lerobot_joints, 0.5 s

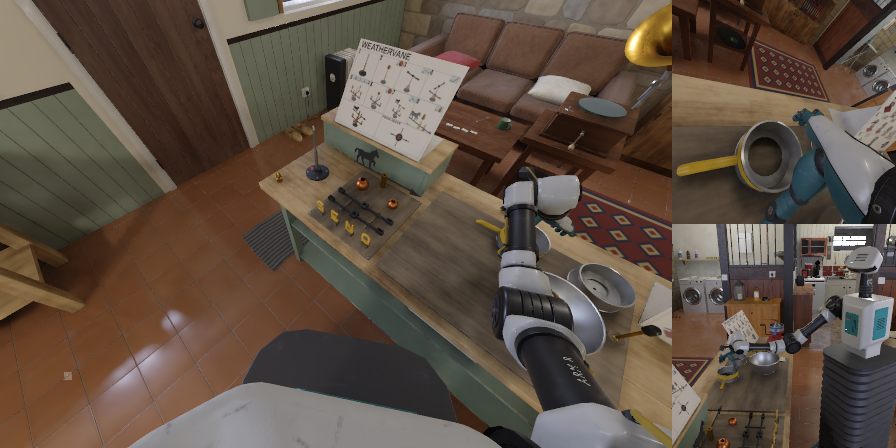R joints 42 21 58 -13 -82 60, 570 -500 100, -2 7 -100, 33 -94 -7, 96, tips 15 -36 106, 21 129 107, 4 131 108, -12 131 104, -31 125 83. Torso joints 345. Base. Camera 85 8 677, 59 11 -80, 17 -99 -1
{"j1.pos": 42.0, "j2.pos": 20.6, "j3.pos": 57.5, "j4.pos": -12.5, "j5.pos": -81.6, "j6.pos": 59.7, "grip.pos": 100, "thumb_x.pos": 15.1, "thumb_y.pos": -36.3, "thumb_z.pos": 105.6, "index_x.pos": 20.9, "index_y.pos": 129.5, "index_z.pos": 107.1, "middle_x.pos": 3.9, "middle_y.pos": 130.8, "middle_z.pos": 107.7, "ring_x.pos": -12.4, "ring_y.pos": 130.9, "ring_z.pos": 104.2, "little_x.pos": -30.8, "little_y.pos": 125.3, "little_z.pos": 83.0, "t1.pos": 345.2, "forward.pos": 0.0, "left.pos": 0.0, "turn_left.pos": 0.0}

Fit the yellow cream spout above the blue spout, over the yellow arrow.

{"j1.pos": 45.5, "j2.pos": 21.5, "j3.pos": 51.2, "j4.pos": -12.4, "j5.pos": -78.4, "j6.pos": 58.8, "grip.pos": 100, "thumb_x.pos": 15.4, "thumb_y.pos": -36.4, "thumb_z.pos": 105.4, "index_x.pos": 20.8, "index_y.pos": 129.0, "index_z.pos": 107.7, "middle_x.pos": 3.9, "middle_y.pos": 131.1, "middle_z.pos": 107.0, "ring_x.pos": -12.4, "ring_y.pos": 130.9, "ring_z.pos": 104.3, "little_x.pos": -30.5, "little_y.pos": 125.0, "little_z.pos": 83.4, "t1.pos": 345.2, "forward.pos": 0.0, "left.pos": 0.0, "turn_left.pos": 0.0}
